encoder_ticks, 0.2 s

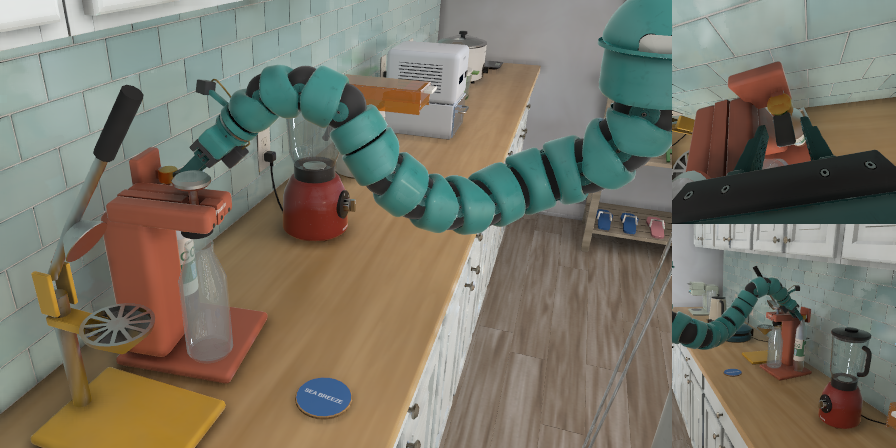R joints 55 21 -27 20 -37 -34 2, 751 -549 320, 59 -40 -70, -61 -79 -5, 46. Torso joints 773. Camera 908 447 712, -36 -82 -45, -92 40 0
2678,2291,1740,2271,1632,1666,2070,46,773

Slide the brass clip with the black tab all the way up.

2674,2290,1740,2271,1626,1667,2067,6,773
